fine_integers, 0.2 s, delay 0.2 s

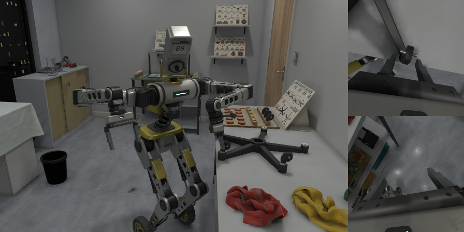R 317 -470 183, 38 0 -93, 0 -100 0, 110. L 420 15 82, 19 18 -96, 70 -72 0, 52. Base. Camera 1245 -947 634, -75 59 -31, 62 79 0
31684,-46976,18337,-30831,41,-6002,11000,42044,1471,8175,-27966,-11325,-3749,5218,0,0,0

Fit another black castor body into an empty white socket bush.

31690,-46972,18324,-30830,38,-6003,11000,42021,1423,8428,-27964,-11322,-3744,5218,-7,-1,0
